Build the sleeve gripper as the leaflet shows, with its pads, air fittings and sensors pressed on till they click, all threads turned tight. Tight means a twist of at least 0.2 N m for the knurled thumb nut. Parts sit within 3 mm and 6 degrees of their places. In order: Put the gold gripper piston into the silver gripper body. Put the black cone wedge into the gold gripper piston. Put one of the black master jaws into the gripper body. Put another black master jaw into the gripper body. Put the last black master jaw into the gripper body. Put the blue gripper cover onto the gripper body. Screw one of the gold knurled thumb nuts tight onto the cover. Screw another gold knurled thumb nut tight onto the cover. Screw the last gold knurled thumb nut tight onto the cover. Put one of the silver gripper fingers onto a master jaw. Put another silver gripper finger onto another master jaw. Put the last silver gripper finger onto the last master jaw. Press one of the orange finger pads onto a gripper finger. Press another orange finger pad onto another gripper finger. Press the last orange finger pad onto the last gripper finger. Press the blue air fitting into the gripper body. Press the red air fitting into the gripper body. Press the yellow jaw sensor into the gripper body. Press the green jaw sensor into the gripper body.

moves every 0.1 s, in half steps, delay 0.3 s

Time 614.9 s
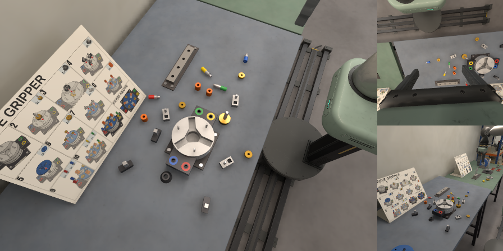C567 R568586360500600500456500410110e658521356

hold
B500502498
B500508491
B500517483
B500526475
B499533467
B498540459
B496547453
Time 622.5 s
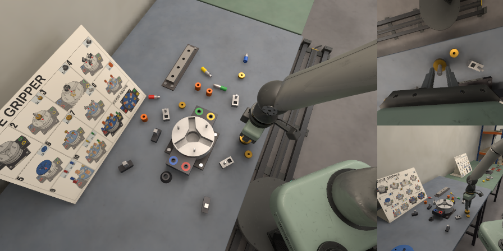C567 R548661308500600500443500418028e592527283

hold
hold
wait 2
R500474500
R496444499
R482412498500502502500
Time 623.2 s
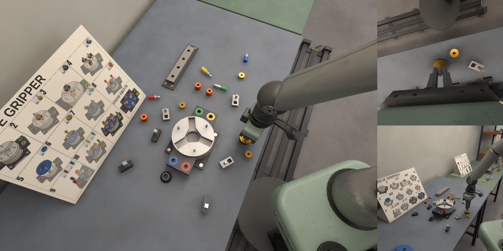C567 R548661308500600500443500418011e592527283

R462394498500504500500
R434398493500504500500
R408416490500504500500
R390444490500504500500
R380470490500504500500
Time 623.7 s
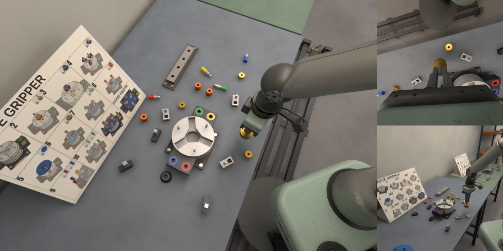C567 R544644308500600500442500418011e601523274

R380504490500504502500
R392534489500504502500
R432550492
R472550498
R496530501
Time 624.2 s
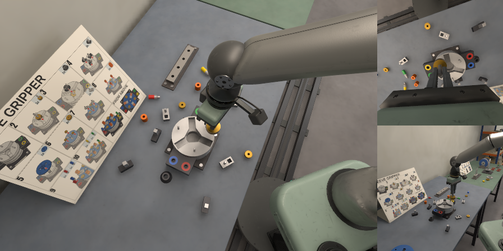C567 R514631306500600500439500421011e588528279

R500510500
hold
hold
R496498501
R491498502
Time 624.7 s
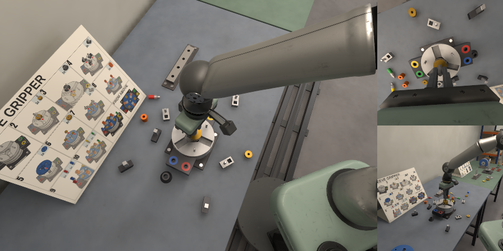C567 R505641305500600500438500421011e578533284

R493502503
R498506502
R500506500
R500508500
R502516500
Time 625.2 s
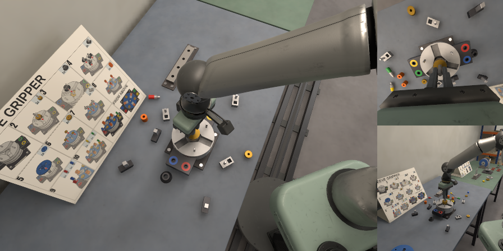C567 R504641305500600500438500421011e577534284

R502522500
R500524500
R498524498
R500524498
R500522500
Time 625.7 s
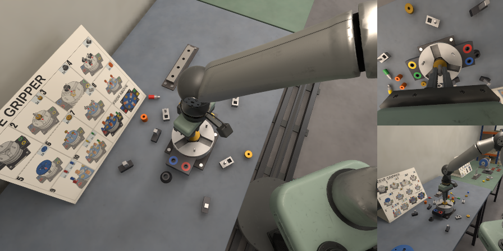C567 R504646305500600500438500421011e576535285

R500512500
hold
hold
R500500500500500500510
R500500500500500500507
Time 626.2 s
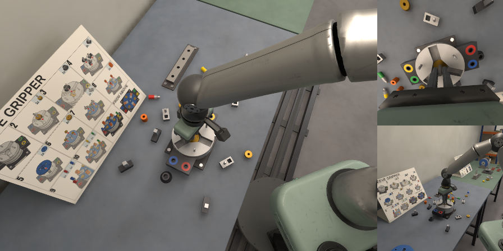C567 R504651305500600500438500421011e573537287

hold
hold
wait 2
R500476500
R498446498500506500505
R492416488500536500500
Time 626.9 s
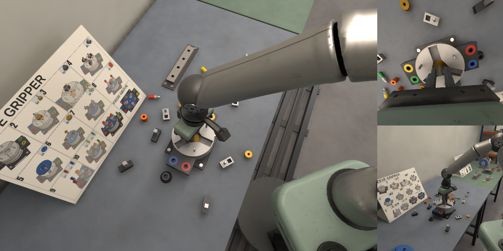C567 R504651305500600500438500421018e573537287

R481402474500568500509
R463420450500586500500
R449454431498592500507
R442496423498594498500
R446530426500594498500
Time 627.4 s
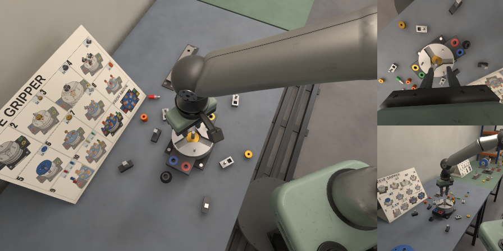C567 R501632301499600500415499448032e578532281

R451560437500594500500
R461578449500594500500
R471594463500592500500
R479602473502586502500
R491588486502566502500
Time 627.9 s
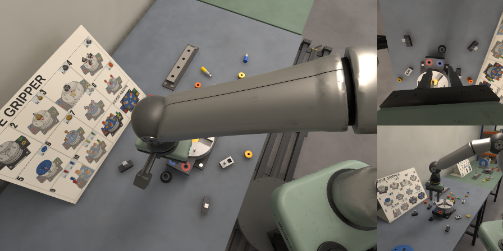C567 R486638282500600500406501535039e567536271

R497560493500542502500
R500530500500520500500
R500510500500506500500
hold
hold
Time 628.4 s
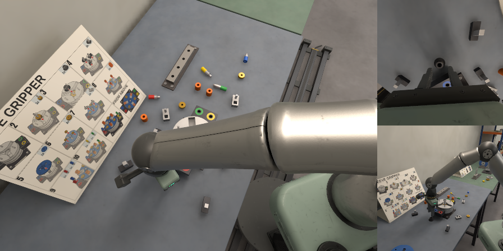C567 R482660277500600500444500583039e554546265

R502518500
R504536499
R502540498
R500532500
R500518500
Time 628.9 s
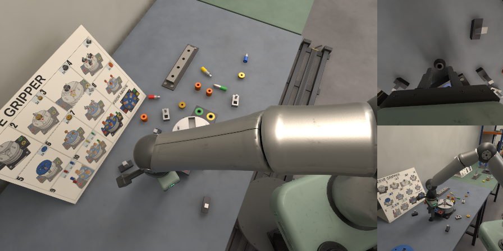C567 R483663277500600500444500583039e553547265

R500506500
hold
R500500500500500500461
hold
hold
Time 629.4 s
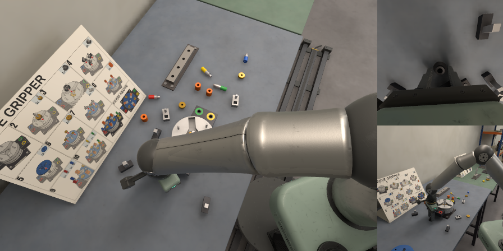C567 R483669277500600500444500583039e550550265

hold
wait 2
R497480495500498500500
R496454491500496500500
R504418501500494500500
R513392519500492500500
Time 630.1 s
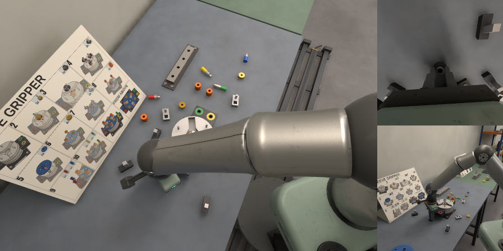C567 R483668277500600500444500583024e550550265

R527386538500488500500
R538396553500486500500
R551414571498486500500
R561440584498488500500
R565480591500488498500
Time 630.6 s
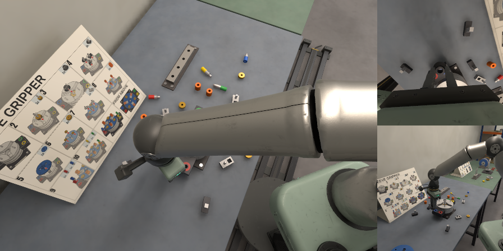C567 R487643281499600500437500578024e562540266

R562516586500490498500
R538540557500494500500
R516546522500496500500
R504530503
hold
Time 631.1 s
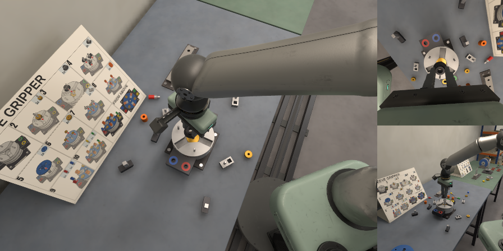C567 R503636304500600499429500571024e576532273

hold
hold
R500504502
R500508502
R500510500
R500512500
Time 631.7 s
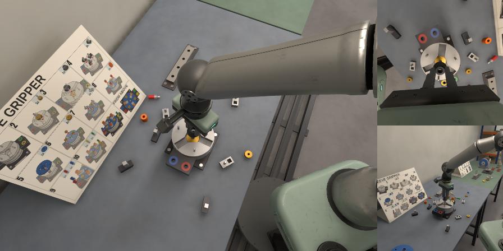C567 R504641305500600499428500570024e574533275

R500518500
R500524500
R498526500
R500528500
R500528500
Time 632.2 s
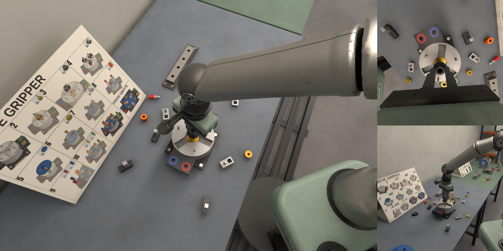C567 R504644305500600499428500570024e572534275

R500526500
R500516500
hold
hold
R500498500500500500510
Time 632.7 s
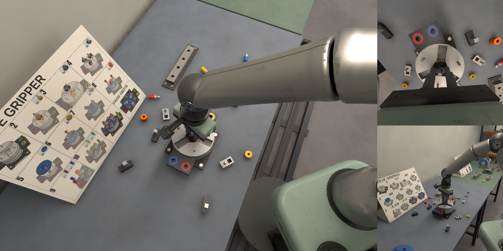C567 R504652305500600499428500570024e569536277

R500500500500500500508
R500500500
hold
hold
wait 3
R500470500
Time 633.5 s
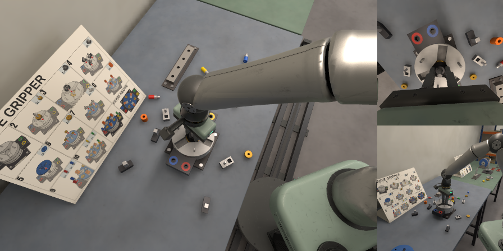C567 R504653305500600499428500570032e568537277

R494440501500498500500
R466430507500488500497
R431442517500476500500
R406478522500470498500
R395516524502466498500
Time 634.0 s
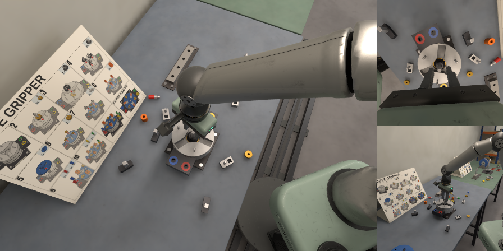C567 R502644305499600499427500568031e571535276

R404554521502466500500
R425574518500470502500
R457570512500478502500
R483556505500486500500
R496528501
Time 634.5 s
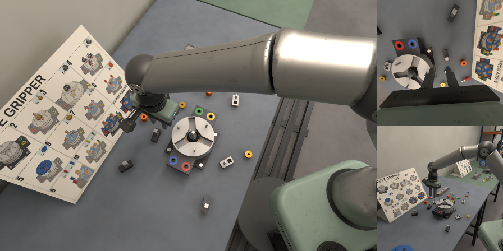C567 R478646311501600500410500544029e556547282

hold
hold
hold
R500526500
R500550500500498500500
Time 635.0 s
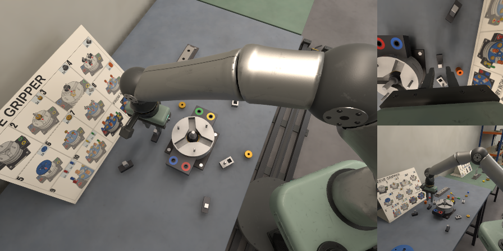C567 R474655313501600500407501536029e549556285

R498554500
R500544498
R500526498
hold
hold
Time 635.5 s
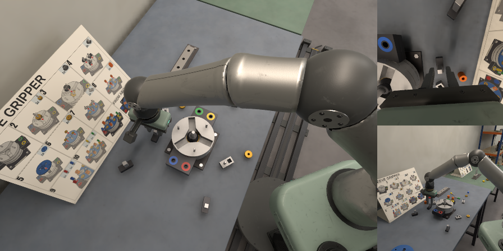C567 R473665313501600500406501535029e547559286

R500498500500500502472
hold
hold
R500500500
hold
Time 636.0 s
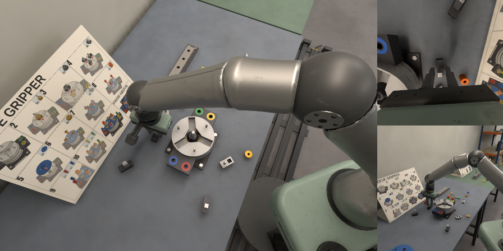C567 R473667312500600500406500535013e546560286

hold
R500480500500502500500
R502456498500506500500
R513426495500522500500
R527408487500540500500
R548408475500550500500
R568426465500552500500
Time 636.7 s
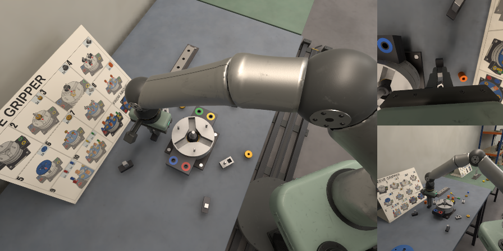C567 R474662312500600500407500537011e547558285

R584456458500550500500
R586486458500546498500
R559514471500530498500
R525530487498514500500
R507522497
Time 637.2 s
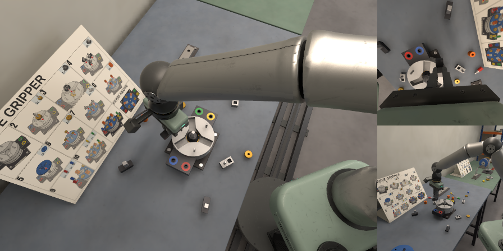C567 R489642304499600500432499574011e563540275

R502506500
hold
hold
R500500500
hold
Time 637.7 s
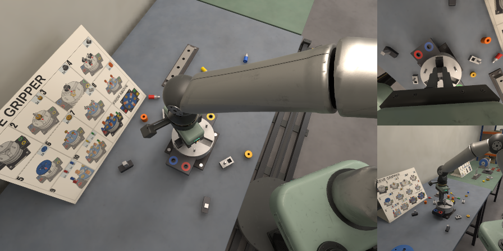C567 R497646300499600500444500583011e567537272

R500502500
R500506500502502500500
R500510500
R498510500500500500500
R500510500
R500512500
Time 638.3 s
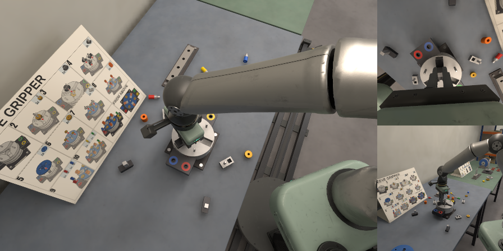C567 R497647301499600500444499583011e567537272

R500516500
R500516500
R500512500
hold
hold
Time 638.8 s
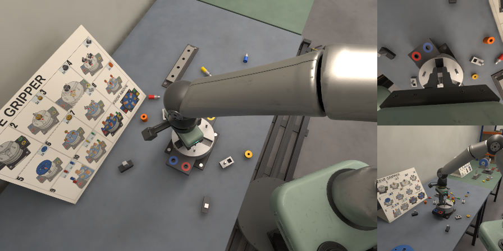C567 R497650300499600500445499583011e565538273

R500500500500500500510
R500500500500500500507
hold
hold
hold
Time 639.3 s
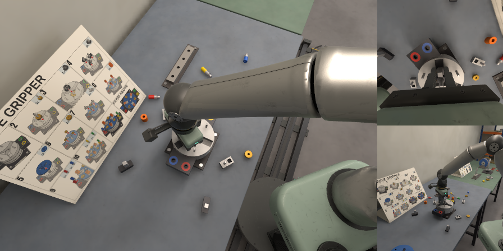C567 R497652300499600500445500583021e564539273

hold
R500474500
R504448493500498500503
R516440460500484500500
R528450424500468500503
R534472401500458498500
R538494393500454498504
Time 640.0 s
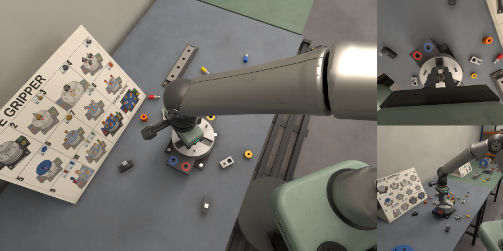C567 R497646300499600500444499583022e567536272

R538514391500452500500
R540528392500452500500
R536546403500454498500
R531560416498460498500
R521558447498472500500
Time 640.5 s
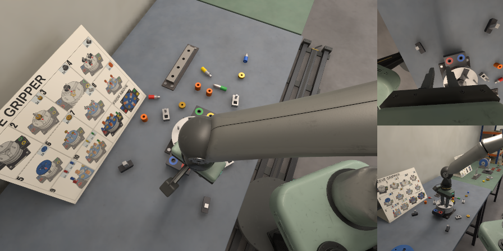C567 R506641274499600500417499555029e580529263

R509548475500482500500
R502526490
R500508498500498500500
hold
hold
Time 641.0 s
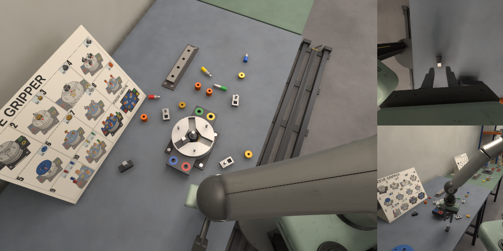C567 R513654255500600500403500525029e576531259

R500500500
hold
R500514500
R502536502
R502550502500498500500
R500550500
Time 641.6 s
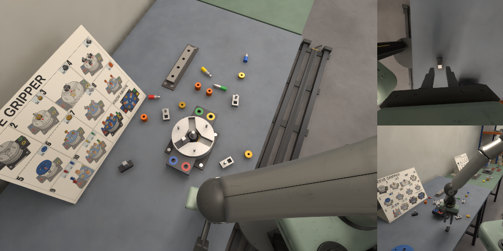C567 R513656255500600500403500524029e575531259

R500536500
hold
R500502500
hold
R500500500500500500472
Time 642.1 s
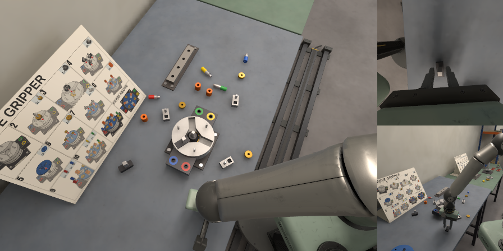C567 R513667255500600500403500523029e567535259

hold
hold
hold
hold
hold
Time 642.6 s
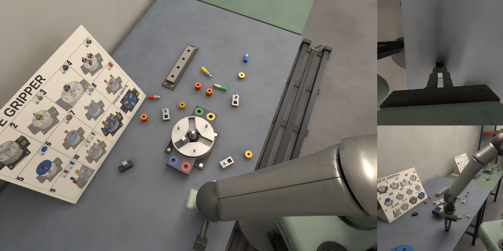C567 R513667255500600500403500523012e567536259

R500476500
R499448504500498500500
R495422524500494500500
R490406549498488500500
R487412577498486500500
R485430597500486500500
R480450608500484500500
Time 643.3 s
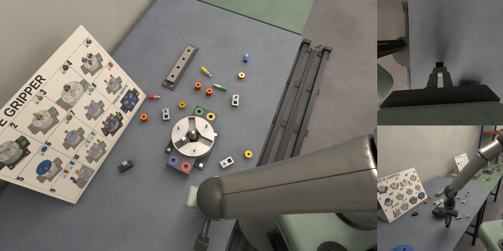C567 R513657257500600500402500521011e574531260

R479464614500482500500
R478480620500484500500
R478492622502486500500
R480508618502486500500
R480524608500486500500
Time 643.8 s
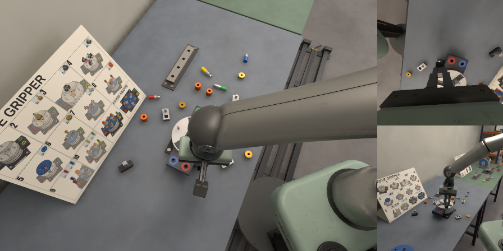C567 R508639284500600499400500506011e582529269

R488538571500490500500
R496542532
R499526506
hold
hold
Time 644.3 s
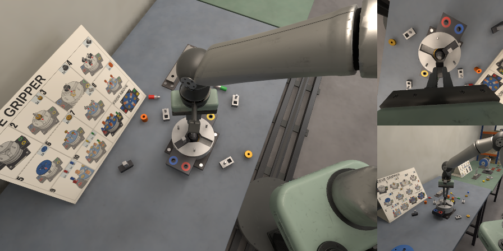C567 R504643313500600499400500494011e573535282

hold
R500504500502500500500
R500508498
R500510498
R500510500
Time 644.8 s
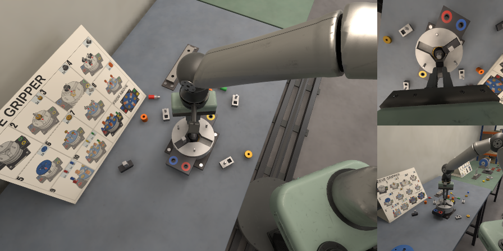C567 R503646314500600499400500493011e572536283

R500512500
R500514500
R500514500
R500514500
hold
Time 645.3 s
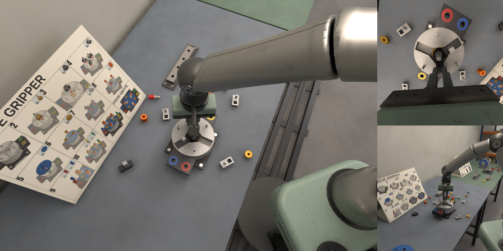C567 R503649314500600500400500493011e570537283

hold
hold
R500502500500500500510
R500500500500500500507
hold
hold
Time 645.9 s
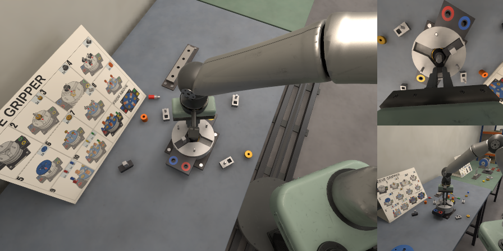C567 R503652314500600500400500493011e569538284

hold
hold
R500474500
R495448497500498500503
R465440481500492500500
R432450464500484500503
